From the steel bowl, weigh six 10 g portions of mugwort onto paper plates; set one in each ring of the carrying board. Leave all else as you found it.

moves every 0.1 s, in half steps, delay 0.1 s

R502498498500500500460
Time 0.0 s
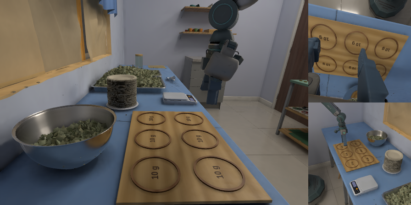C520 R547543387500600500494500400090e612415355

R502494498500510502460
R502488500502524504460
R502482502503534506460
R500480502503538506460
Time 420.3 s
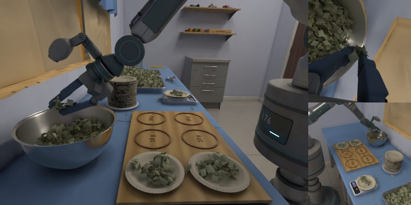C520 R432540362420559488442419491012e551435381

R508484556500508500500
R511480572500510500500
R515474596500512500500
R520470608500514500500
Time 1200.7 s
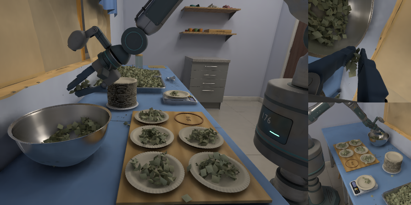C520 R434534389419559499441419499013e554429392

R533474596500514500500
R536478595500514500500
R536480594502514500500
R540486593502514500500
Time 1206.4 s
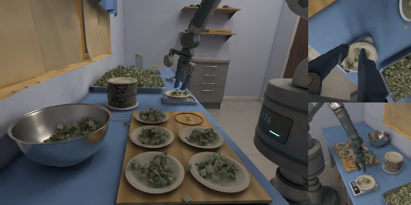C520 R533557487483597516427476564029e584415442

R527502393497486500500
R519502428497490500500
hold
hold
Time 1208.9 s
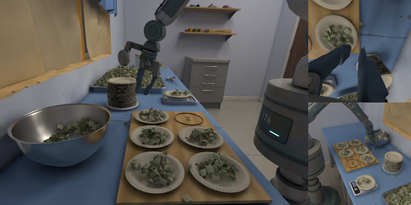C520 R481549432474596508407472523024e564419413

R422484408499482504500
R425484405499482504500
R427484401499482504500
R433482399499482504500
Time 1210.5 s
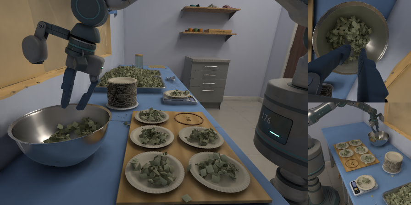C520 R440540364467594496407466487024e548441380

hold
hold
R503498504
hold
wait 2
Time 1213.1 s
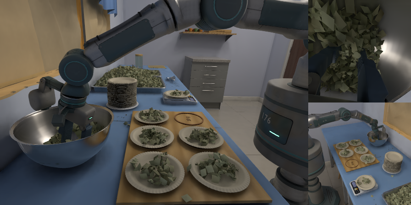C520 R435574366471595510409470528038e539474376

R502466506
R503426501500498500528
R508402499500490500500
R518408498501480502517
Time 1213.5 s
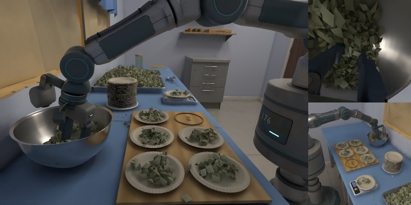C520 R434569367471595510409469528048e540470377

R523420500499472502500
R524432498499468502500
R524438499500468502500
R524440499500468502505
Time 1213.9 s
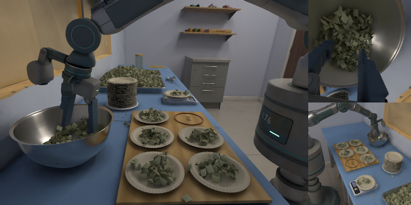C520 R438553366468595504406467512065e544452378

R526438498500466502500
R524442500498468500500
R516460499498480500500
hold
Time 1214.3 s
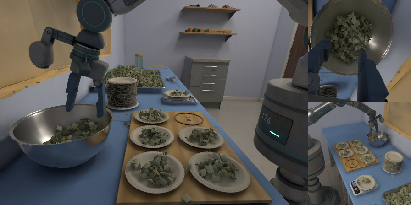C520 R443542366466594497407466490070e549439381

hold
R502500500500500500500
hold
R504496501
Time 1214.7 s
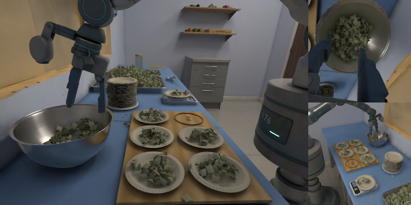C520 R443540366466594496407466487070e550437381

R480508495499500504507
R444532484498500512500
R412554476498498518516
R403560473497498522500
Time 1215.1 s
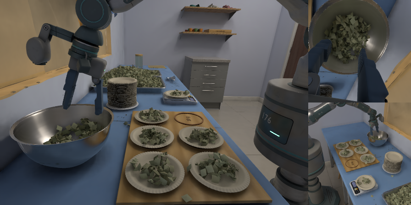C520 R439543365463593495408463487076e547442381

R414562476497498520500
R436568481498500516500
R461574488498500512500
R484576496
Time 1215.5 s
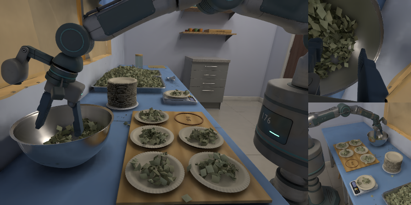C520 R421556359454588493413453487086e540466379

R498568502
R504558503
R506542503500500498492
R512526504501500492500
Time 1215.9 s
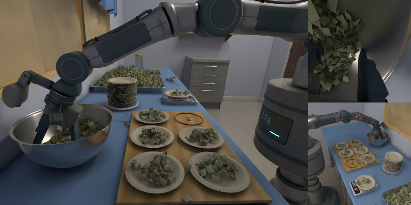C520 R419570359451587493414451487086e539480378

R516520504502500486484
R516520502502500486500
R522520503502500486479e508598501
R532520505502500486500e508556501
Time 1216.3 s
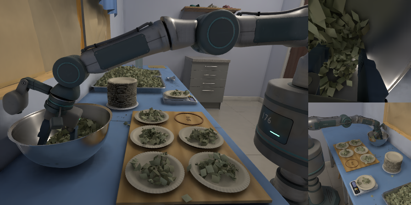C520 R420574359458591494410458487069e539492378

R536520505502500486475e504520501
R538516505502500488500e498490500
R534518505501500490485e500492500
R530510504501500494500
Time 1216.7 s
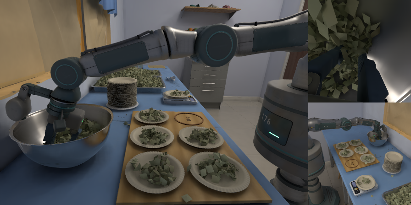C520 R425578360467594495407466486030e539497378

R524514503500500498494
R518504503499500506500
R518504503499500508500
R514500502499500506500
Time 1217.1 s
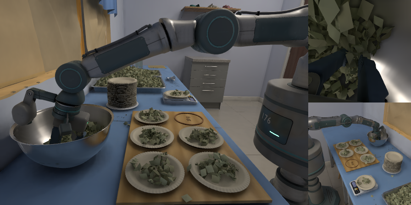C520 R429580360467594495407467486013e538487378

R508500501
hold
R504494501
R502486500499500504500
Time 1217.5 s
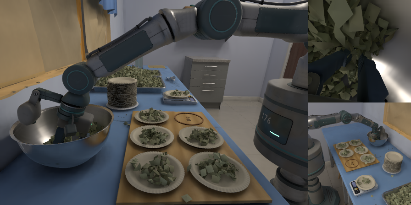C520 R430580361465593495408464486013e539480378

R502472500499500508500
R502460500499500510500
R502446500498500512500
R500436502498500514500
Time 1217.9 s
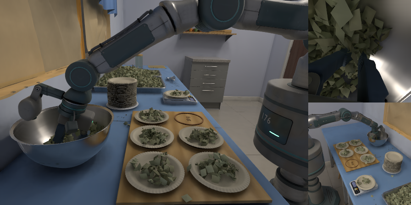C520 R430576360461592494409461486013e539473378

R500428502497500520500
R499426504496500526500
R501426506498500530500
R501430508497502532500
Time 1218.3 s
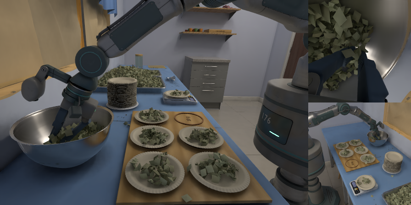C520 R430563361449586492415449487013e542457379

R501440510498502530500
R501452508497502524500
R502462500496498518500
R503466496496498518500
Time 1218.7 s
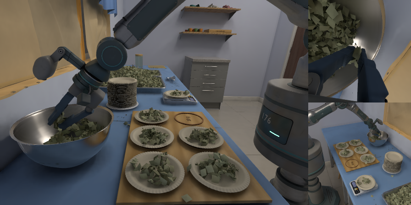C520 R430552362433574491427433489013e547445380

R504462501497500520500
R505448509498504526500
R505448507498502526500
R503468504498500516500
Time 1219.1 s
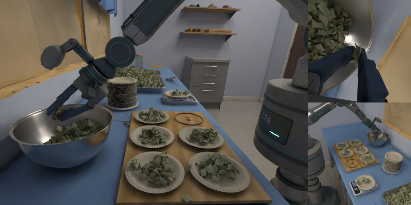C520 R430544363423563489437423491013e549439381

hold
hold
hold
hold
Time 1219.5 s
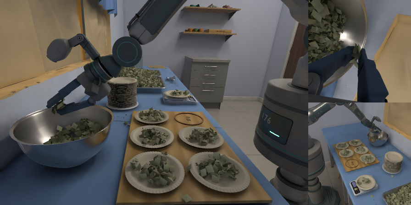C520 R430540363419558489443418492013e550437381

hold
R502496500
hold
hold
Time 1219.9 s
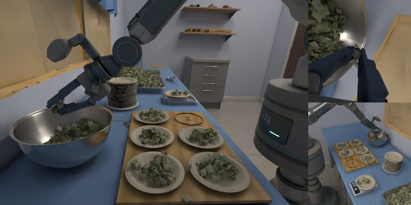C520 R430540363419558489443419492013e550437381

hold
R502496500
hold
hold
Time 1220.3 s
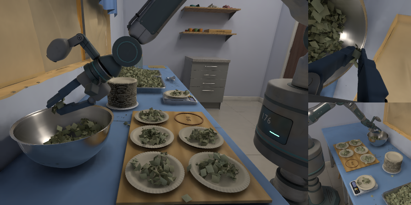C520 R430540363419558489443419492013e550437381

hold
hold
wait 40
R519518464
R531536448
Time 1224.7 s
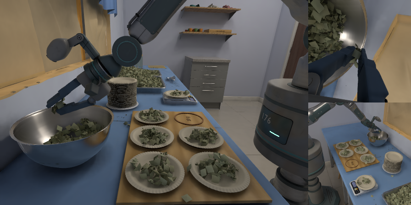C520 R430540363419558489443418492013e550437381

R520534515
R497512596
R496498544
R511498435
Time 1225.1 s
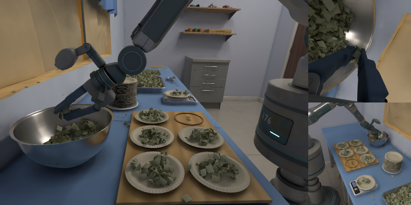C520 R432546369419558489443418492013e549438382

R507496459
R492492570
R481474576
R483458490
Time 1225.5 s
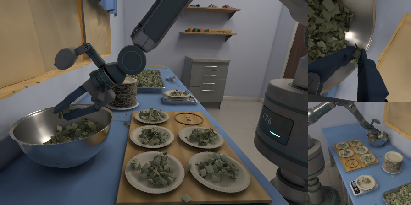C520 R432545369419558489443419492013e549438382

R492464440
R500484468
R502496498
hold
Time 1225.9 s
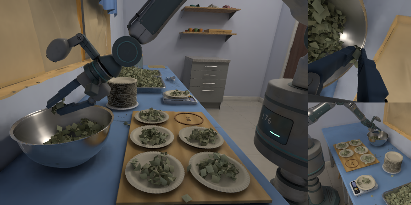C520 R430540363419558489443419492013e550437381

hold
hold
hold
hold
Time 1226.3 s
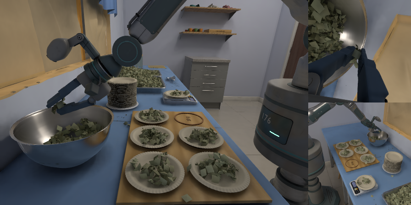C520 R430540363419558489443419492013e550437381

hold
hold
hold
hold
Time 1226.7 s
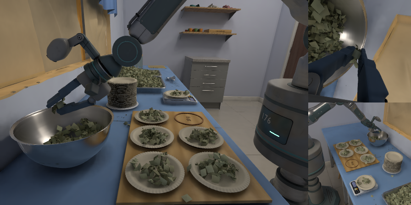C520 R430540363419558489443419492013e550437381

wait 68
R502494512500502500500
R504490527500504500500
R508486545500506500500
R511482562500508502500
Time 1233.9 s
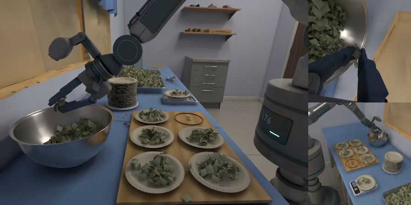C520 R430539366419558490442419493013e551436382

R515480580500510500500
R517476592500512500500
R520472598500514500500
R524474598500514500500
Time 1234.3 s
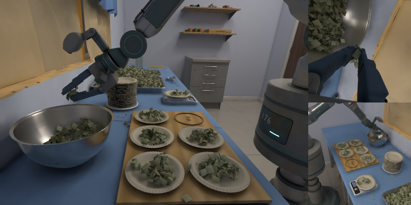C520 R433535382418558496442418497013e553431388

R527474595500514500500
R529476596500514500500
R531476596500514500500
R533478595500516500500
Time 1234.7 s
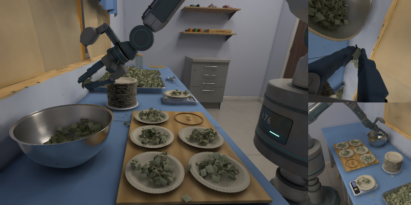C520 R438531401418558503442418503013e556426396

R536482594500516500500
R538486593502514500500
R541490594502514500500
R545494593500516500500
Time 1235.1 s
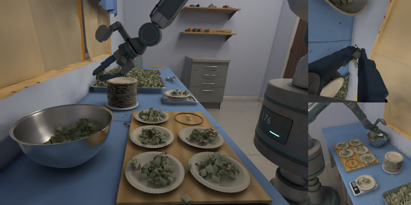C520 R444528420419558511443418508013e561421404

R545496590500516500500
R547498589500516500500
R551498587500516500500
R554498588500516500500
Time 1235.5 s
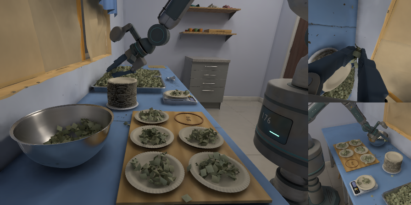C520 R453528439421558519444418514013e564418411

R556496584502514499500
R558498583502516499500
R560498582500516500500
R562498580500516500500
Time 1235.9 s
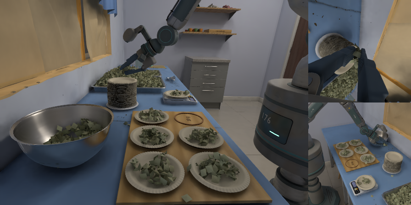C520 R464528456423558527446418520013e569416418

R564496578500516500500
R568498576502516499500
R570498574502516499500
R572500572500516500500
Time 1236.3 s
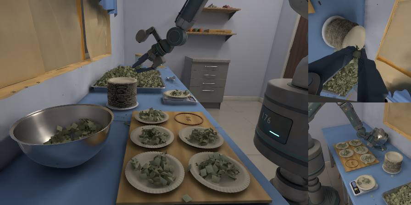C520 R477528472426558535448418525013e574414425

R574500570500516500500
R576504568500518500500
R576514564500518500500
R576522561500516500500
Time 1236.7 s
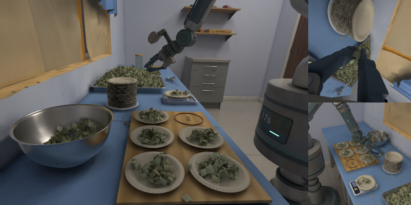C520 R491529486430558543452418532013e579412431

R576534557501516497500
R575540552502516499500
R574546547500516500500
R574548546500514500500
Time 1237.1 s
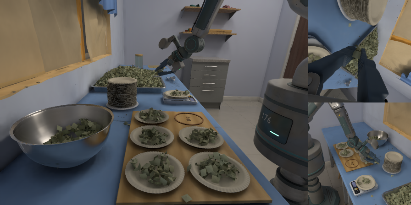C520 R506537498435558550455418536013e582414438

R575552544500514500500
R575552541502514499500
R576552540501516499500
R572552536500516500500
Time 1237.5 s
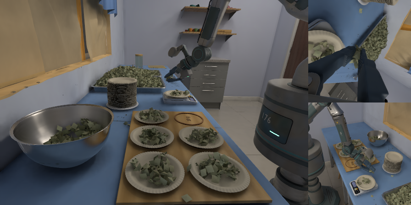C520 R520547507441558556458419540013e582420448

R561558527500512500500
R543558519499508499500
R524544506488504489500
R511524499478502480504
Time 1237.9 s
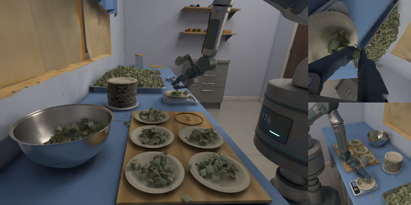C520 R531559512445559559461419544013e583428456

R505506494472500475500
R504502496470500473517
R500496500470500473500
R496492507471500472519
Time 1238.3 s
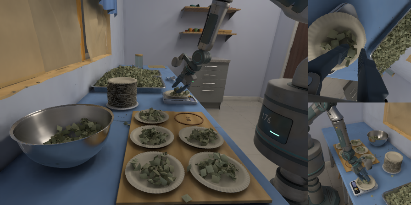C520 R531562512457578546449437558030e585425455

R492490515474500475500
R485494511475498480500
R484498512476500482516
R480506517475500480500
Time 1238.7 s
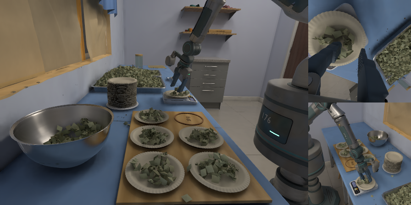C520 R529561515471591531440458568053e585424454

R483510522475500477500
R490506515484500485500
hold
R503496497500500500500
